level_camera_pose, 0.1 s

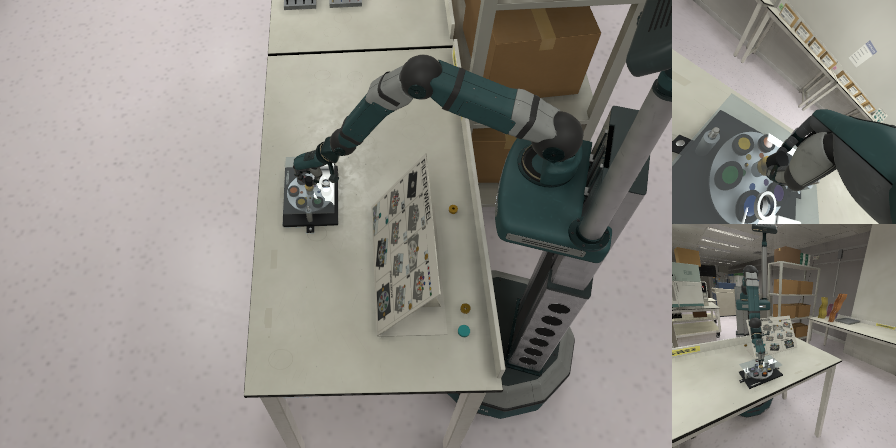R -172 1575 1117, -1 100 3, -96 -2 26, 10, tips 16 29 124, 16 62 126, 7 45 62. Base. Camera 2565, -5 85 52, 100 6 0
R457894529499600503404498526010t500500500i500500500m500500500 B500500500

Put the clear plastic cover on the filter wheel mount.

R457894529499600503404498526000t501517495i503483494
